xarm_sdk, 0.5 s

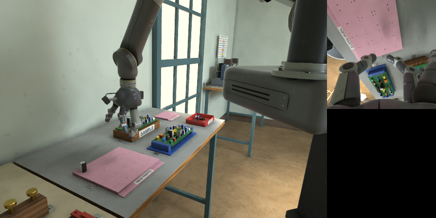R 471 373 115, 5 2 -100, 92 39 5, 26, tips 0 -26 176, 30 125 157, 0 24 178, -30 122 160. Base. Camera -321 455 419, 93 -26 -26, -27 -96 1
arm.set_servo_cartesian([471.1, 372.6, 114.7, 176.9, 0.4, 113.1])
arm.set_gripper_position(147)
arm.move_thumb(0.0, -26.0, 175.8)
arm.move_index(30.3, 124.6, 156.7)
arm.move_middle(0.0, 23.7, 178.1)
arm.move_ring(-30.3, 121.8, 159.6)
base.move(0.0, 0.0, 0.0)

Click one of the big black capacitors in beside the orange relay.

arm.set_servo_cartesian([418.6, 505.3, 102.9, 177.2, 0.2, 93.3])
arm.set_gripper_position(146)
arm.move_thumb(0.0, -25.9, 175.7)
arm.move_index(30.3, 124.7, 156.6)
arm.move_middle(0.0, 23.8, 178.0)
arm.move_ring(-30.3, 125.9, 155.7)
base.move(0.2, 0.0, 0.0)
